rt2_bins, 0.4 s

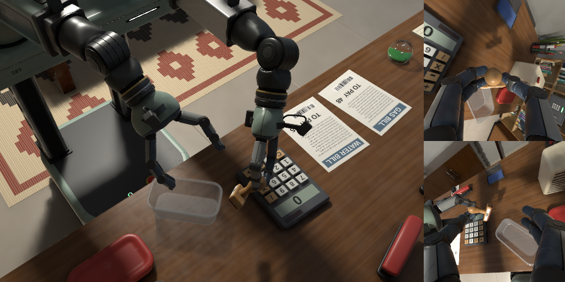R 657 -55 223, 74 16 -66, -14 -91 -38, 95, tips 0 -57 146, 12 56 146, -12 56 146. L 736 43 162, 41 -49 -77, 35 -69 63, 22, tips 0 20 145, 12 -19 147, -12 -19 147. Camera 1029 -300 859, -48 38 -79, 62 78 -1

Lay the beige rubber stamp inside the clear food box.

0 130 148 108 147 129 109 61 128 128 128 128 128 128 128 128 128 112 111 133 111 142 141 240 128 128 128 128 128 128 128 128 128
